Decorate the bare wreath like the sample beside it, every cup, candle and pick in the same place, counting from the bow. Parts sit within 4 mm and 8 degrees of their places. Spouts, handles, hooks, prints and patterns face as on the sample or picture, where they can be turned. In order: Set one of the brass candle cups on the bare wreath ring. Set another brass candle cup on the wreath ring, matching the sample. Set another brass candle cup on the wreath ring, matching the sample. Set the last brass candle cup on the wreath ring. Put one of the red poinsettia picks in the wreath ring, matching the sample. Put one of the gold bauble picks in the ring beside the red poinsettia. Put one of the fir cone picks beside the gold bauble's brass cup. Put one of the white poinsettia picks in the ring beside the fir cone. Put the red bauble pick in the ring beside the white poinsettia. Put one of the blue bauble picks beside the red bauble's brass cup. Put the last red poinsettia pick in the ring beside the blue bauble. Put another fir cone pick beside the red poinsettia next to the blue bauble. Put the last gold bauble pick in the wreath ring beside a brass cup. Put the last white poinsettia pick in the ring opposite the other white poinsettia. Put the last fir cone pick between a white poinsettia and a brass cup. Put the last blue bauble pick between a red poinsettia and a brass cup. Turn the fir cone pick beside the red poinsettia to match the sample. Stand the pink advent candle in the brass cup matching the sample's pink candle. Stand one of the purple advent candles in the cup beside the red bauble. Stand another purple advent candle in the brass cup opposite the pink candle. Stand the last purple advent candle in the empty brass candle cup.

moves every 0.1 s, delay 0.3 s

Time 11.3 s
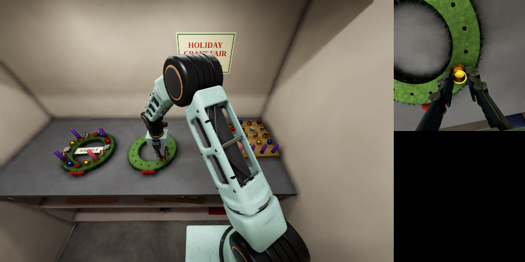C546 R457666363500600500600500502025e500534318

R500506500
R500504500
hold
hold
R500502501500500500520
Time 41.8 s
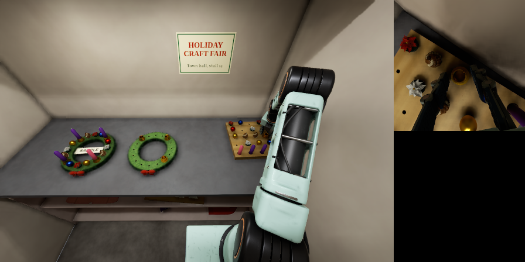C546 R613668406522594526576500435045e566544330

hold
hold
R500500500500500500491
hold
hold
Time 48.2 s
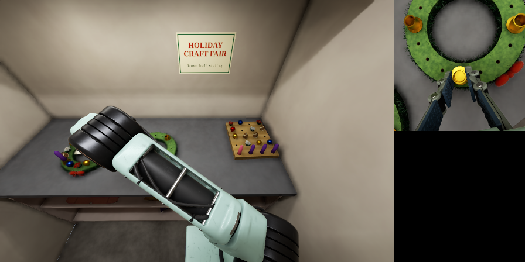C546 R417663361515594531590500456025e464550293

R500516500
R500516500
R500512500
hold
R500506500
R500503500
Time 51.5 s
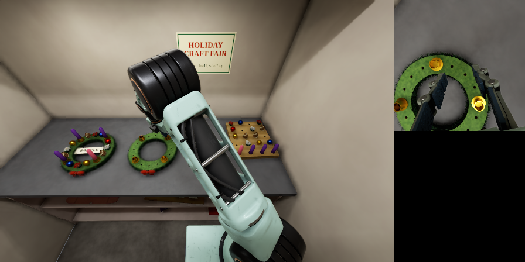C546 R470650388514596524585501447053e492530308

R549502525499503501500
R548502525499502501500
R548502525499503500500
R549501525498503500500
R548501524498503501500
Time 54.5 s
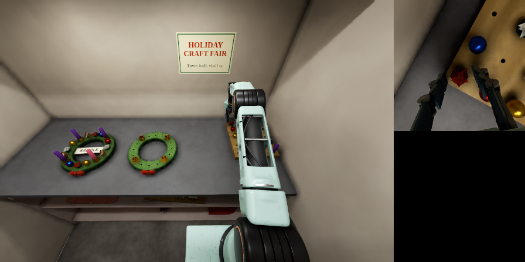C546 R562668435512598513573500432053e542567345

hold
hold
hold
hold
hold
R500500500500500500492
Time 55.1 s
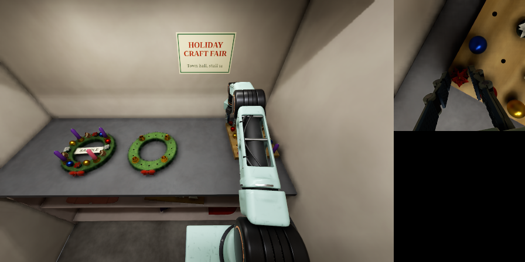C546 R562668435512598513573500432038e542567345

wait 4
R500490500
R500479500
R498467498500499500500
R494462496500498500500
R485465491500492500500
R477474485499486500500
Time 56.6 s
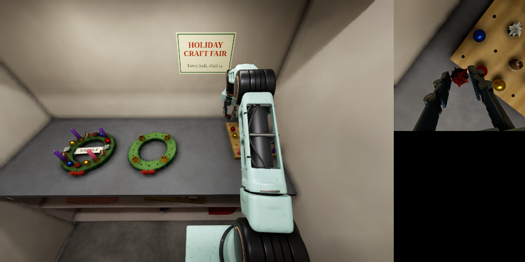C546 R552648428509598516586500450038e538545336

R474499483499482500500
R473500483499482501500
R473500483500482501500
R474500483500482500500
R473500482500482500500
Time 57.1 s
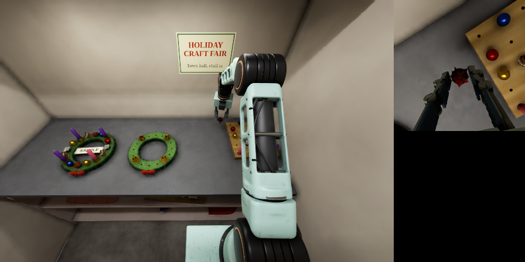C546 R537647419504598518599499483038e537535329

R473500483499482500500
R474500483499482500500
R473500483500482501500
R473500482500481501500
R473499483500482500500
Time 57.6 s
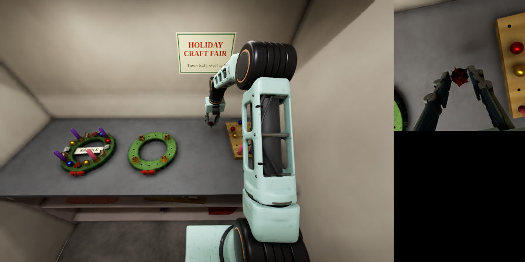C546 R522647410497598518598499518038e536530325

R473500483499482500500
R473500483499482500500
R473500482500481500500
R473500482500482500500
R473500483500482501500
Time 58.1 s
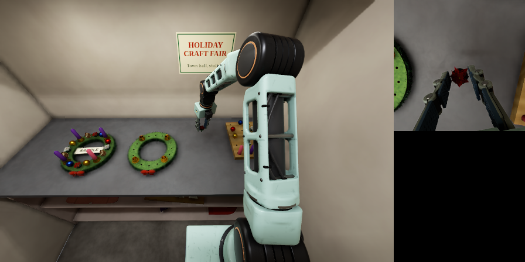C546 R508647400491598515586500550038e535527322

R472500482499481501500
R473500482499482500500
R473500482500482500500
R473500483500482500500
R473500483500482501500e500503502
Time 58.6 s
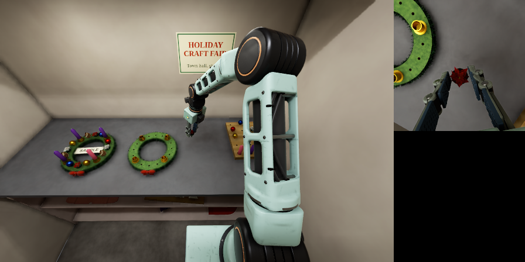C546 R492647390486598511564500577038e534525320

R473500483500482501500e500503503
R474500482500482500500e497503503
R473500482499482500500
R473500482499482500500
R474500483500482500500
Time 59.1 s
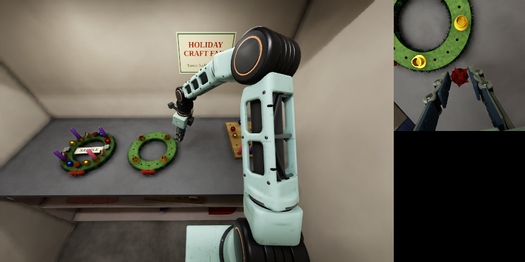C546 R478647381483598506534500594038e532526321

R473500482500481501500
R472500482500481501500
R474500483500482500500
R474500482500482500500
R474500483500482500500
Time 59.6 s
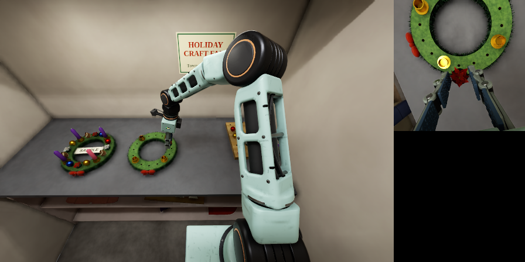C546 R463647371482598500499500600038e529529323

R473500483500482500500
R472500481500482500500
R471500481500483501500
R475500483500488501500
R480500487500493501500
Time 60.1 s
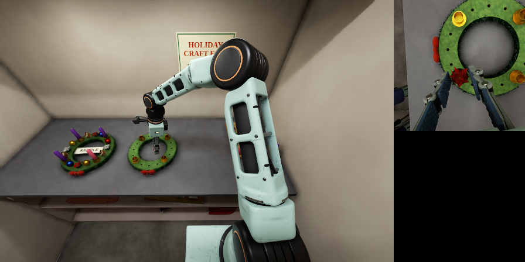C546 R448647361484598493465500594038e522533325

R489499492500496500500
R497500498
hold
hold
R500510499
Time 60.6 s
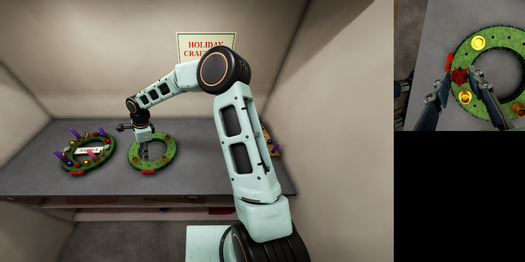C546 R438647354485598491449500586038e517535326

R500520498
R500529498
R500531499
R500525500
R500517500
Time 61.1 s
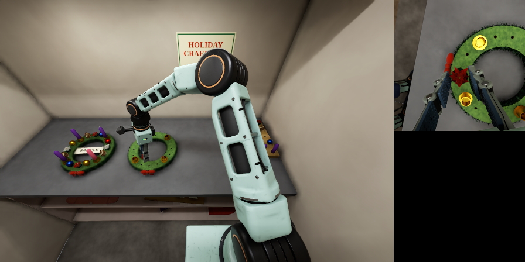C546 R438653354484598491450500586038e515538328

R500512500
R501511500
R501507500
hold
hold
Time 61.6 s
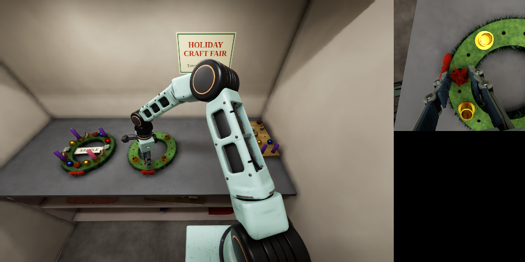C546 R438664354484598491450500586038e512543331

hold
R500506501
R500511501
R500513500
R500512500
R500509500
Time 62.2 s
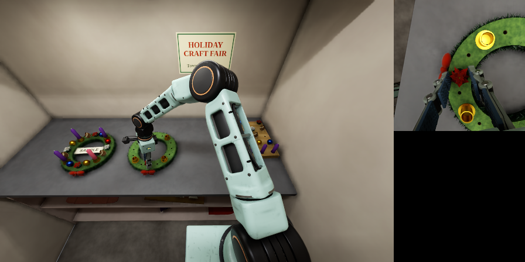C546 R438666354484598491450500586038e512544332

hold
R501506501
R501504501
hold
hold
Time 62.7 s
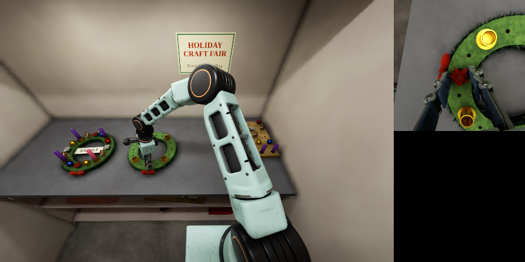C546 R438668354484598491450500586038e511545332

R500502501501501499511
R500501501
R500500501500500500500
R500499500
hold
R500500499
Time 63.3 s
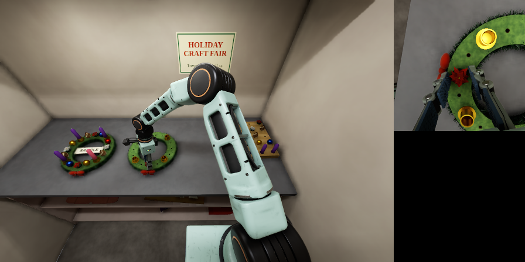C546 R438668354485598491450500587048e511545332

hold
hold
hold
R500490500
R501479500
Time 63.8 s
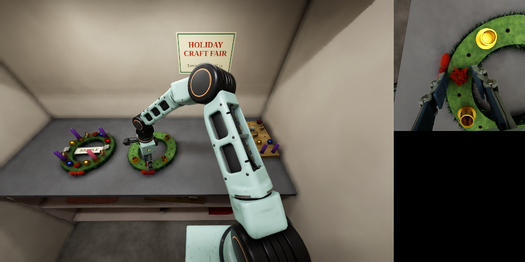C546 R438668354484598491450500587049e511545332

R504467501
R511462503500501500500
R527467507500504499500
R542477510499507498500
R550487512498509499500
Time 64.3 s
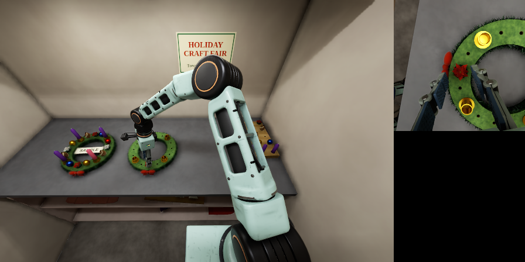C546 R440655354484598491451500587049e516537328

R554494513499510499500
R555497513499510498500
R553498512499510497500
R554498513499510497500
R555498513499510498500
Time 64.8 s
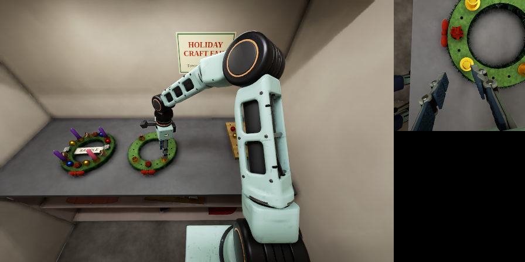C546 R467648361485599493466502594049e533527322

R554498512499510498500
R554498513500510497500
R554498513500510497500e523496492
R554498513499510498500
R555498513499510498500
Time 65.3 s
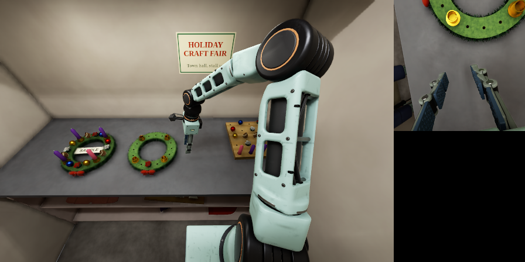C546 R496646367488599495484504599049e546523316

R554498513500510497500
R553498512500510497500
R555498512500510497500
R554498513501510497500
R555498513501510497500
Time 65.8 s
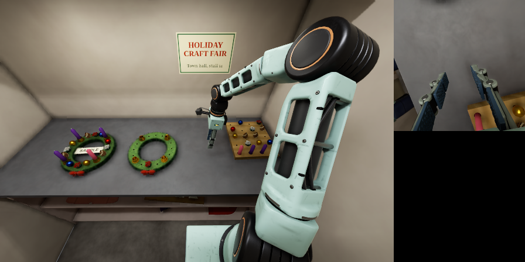C546 R527645374491599496504505600049e558522313

R553499512500510498500
R553500512500510498500
R553500512500510497500
R554500513501510497500
R554500512501510497500
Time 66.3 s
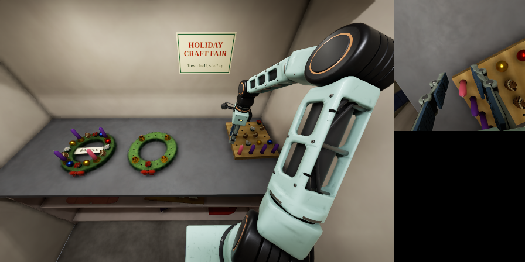C546 R556645381494600498523504597049e566525311

R554500512501510497500
R553501512501510497500
R550502512501509497500
R539503509501505498500
R527504506500503499500
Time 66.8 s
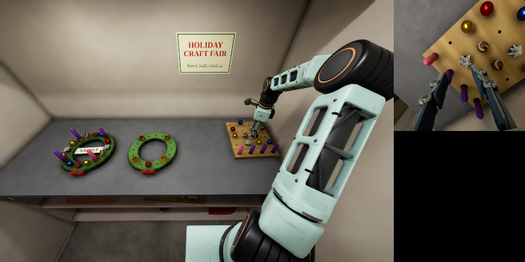C546 R586645388498600499541501591049e575531314

R513503503500501499500
hold
hold
hold
R499509501
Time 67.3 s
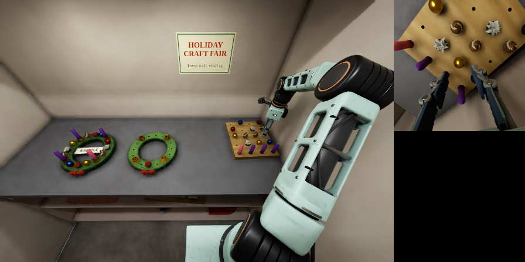C546 R598646391500600500546501589049e579536316

R498519501
R498530500
R499536500
R500535500
R500527500
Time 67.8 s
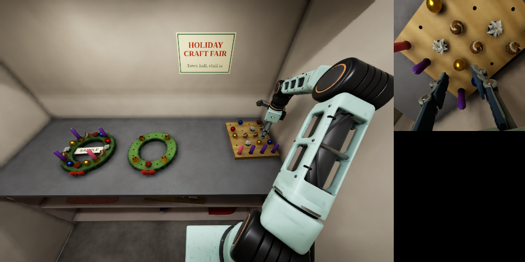C546 R598653391500600500546500589049e580539318

R500520500
R500514500
R500507500
R500502500
hold
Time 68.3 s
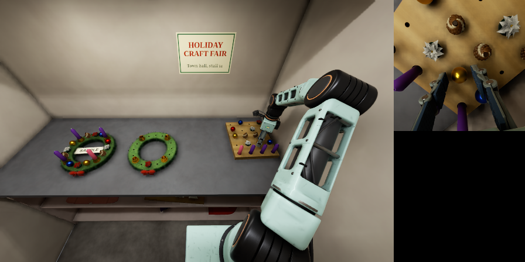C546 R598667391500600500546500589049e581546322

hold
R500500500500500500474
hold
hold
hold
hold
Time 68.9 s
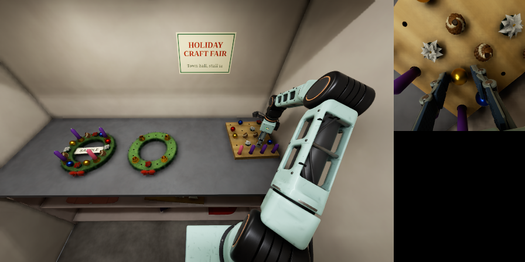C546 R598668391500600500546500589038e582546322

hold
hold
R500500500500500500504
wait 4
R500490500
R500478500
R499466499
R497459499e496480486
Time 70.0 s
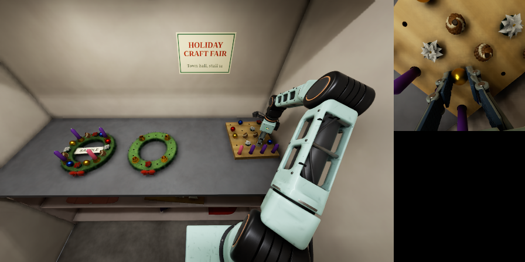C546 R598668391500600500546500589030e581546322

R489454498500498500500
R480455495500497500500
R467464492499496500500
R456476490499496501500
R450489489499496501500
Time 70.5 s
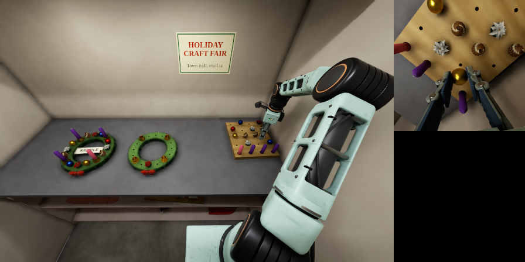C546 R594647390500600501545499590030e577533314

R448497488500495500500
R446500488500495500500
R446500488500496501500
R446501488499496501500
R447501488499495500500
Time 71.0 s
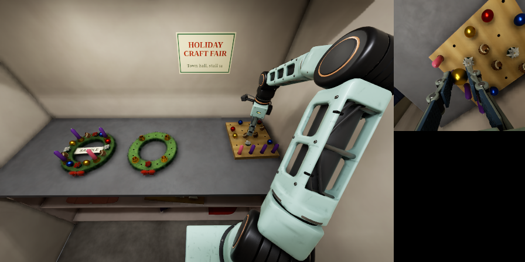C546 R569638384501600501537499593030e565522309

R446502488500495500500
R446503487500496501500
R447504487500496501500
R447504488500495501500
R447504488499495500500
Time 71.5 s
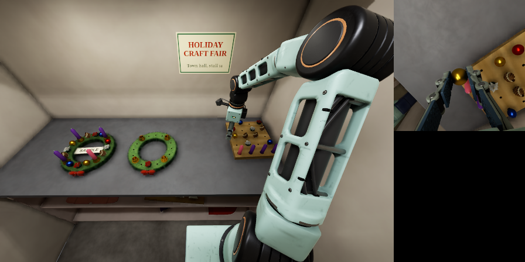C546 R540639377501600500529499596030e553517308

R447504488500496500500e483502507
R446504488500496501500e482503507
R447504487500496501500e479503507
R446504487500495501500
R447504488500495500500
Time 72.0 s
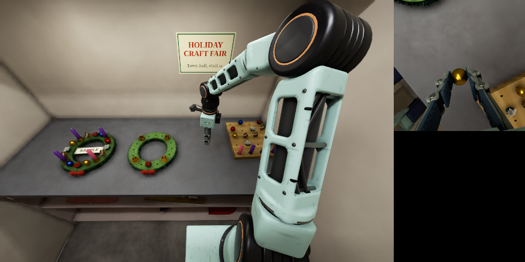C546 R511641371501600500521500598030e542517310

R447504488500496500500
R447504488500496501500
R447504487500495501500
R448504488500495500500
R448504488500496500500
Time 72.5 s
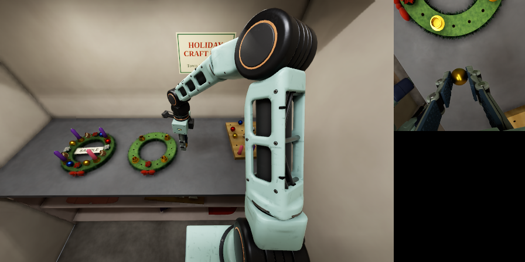C546 R481643364501600500513500599030e528521315

R450504488500496501500
R461502491
R474501494
R487501496
hold
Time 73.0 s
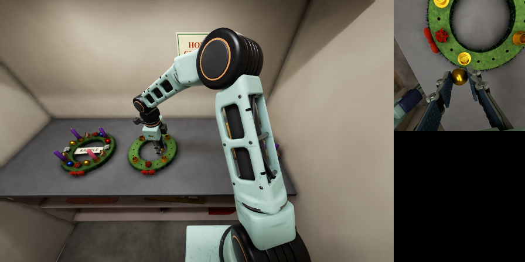C546 R454645357501600500505500600030e513527318

hold
hold
R500510501
R500521501
R500531501
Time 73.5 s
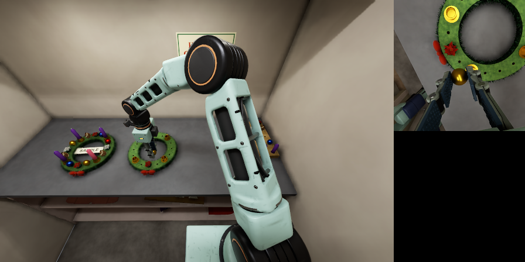C546 R449646356500600500505500600030e511528318

R501534500
R500527500
R500518500
R500513500
R500511500
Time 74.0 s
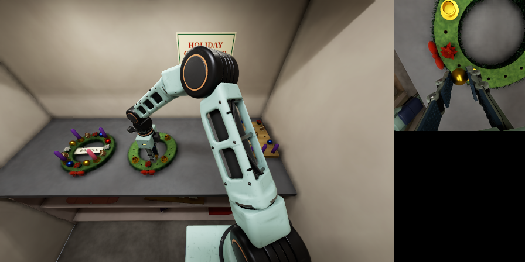C546 R449659356500600500505500600030e508535323

R500507501
hold
hold
R500507501
R500512501
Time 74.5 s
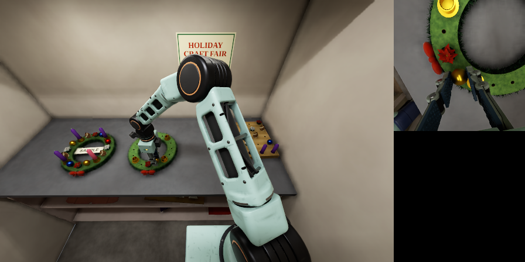C546 R448664356500600500505500600030e506537324

R500514501
R500513501
R500509501
hold
R500505501
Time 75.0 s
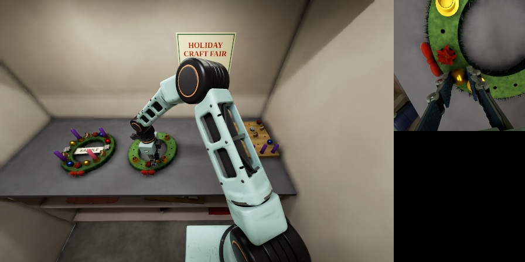C546 R448668356500600500505500600030e505539325

R500504501
R500503501
hold
hold
R500502501500500500516
R500501501
R500500501
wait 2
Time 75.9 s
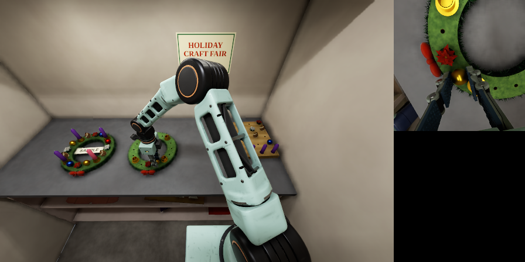C546 R449668356500600500505500600035e505539325

hold
hold
hold
R500490500
R501478500e509490495
R505467501e514484492
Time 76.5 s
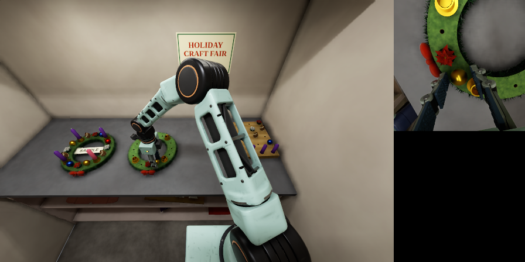C546 R449668356500600500505500600046e505539325

R512463504e518480490
R526469510500503500500e523480491
R541480516500505500500
R550491518499506500500
R552498519499507499500
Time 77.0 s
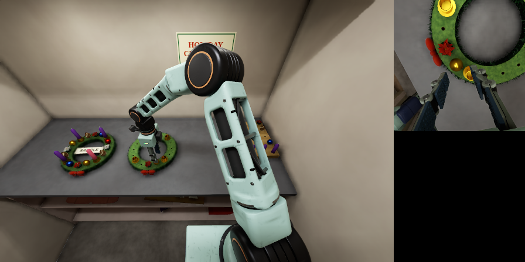C546 R455652359500600501507499600046e514529320

R551501520500508499500
R552501520500508500500
R552501519500507500500
R552502520500507499500
R552502520500507499500
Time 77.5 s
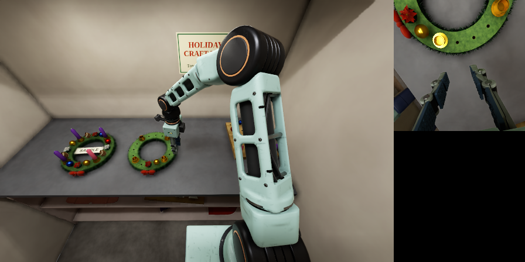C546 R482650369500600500520500598046e529525319

R553502520500508500500
R552501519500508500500
R552501520500507499500
R551502520500507499500
R552502519500507500500
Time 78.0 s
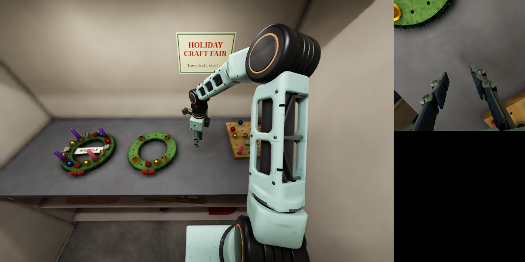C546 R511650380499600500533500594046e542525320

R552501519501507500500
R553502520501507499500
R552502520500508499500e524513505
R552502519500508500500
R553502519500507500500
